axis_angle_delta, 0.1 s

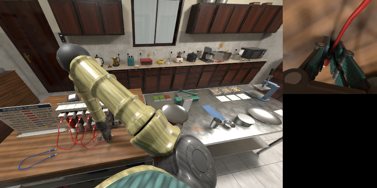R 601 -249 21, 0 0 -100, 100 1 0, 13. Base. Head -54 36. Camera 102 -71 844, 48 -65 -59, -81 -59 0

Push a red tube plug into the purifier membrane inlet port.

position: 0.0 0.0 0.0; gripper: 0.0
base: 0.0 0.0 0.0
